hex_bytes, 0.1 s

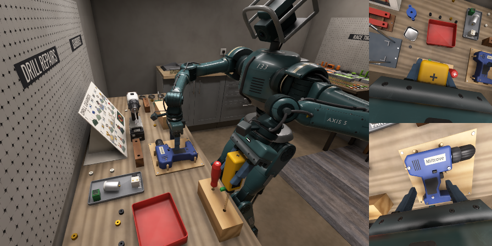R -32 485 670, 0 100 0, -30 0 95, 74. L 134 356 355, -47 87 -14, -30 -1 95, 42. Base. Camera 592, 1 50 87, 100 -3 0

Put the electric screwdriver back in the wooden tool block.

80080080080080080053C7CA7FC84E800800800B5F800800800
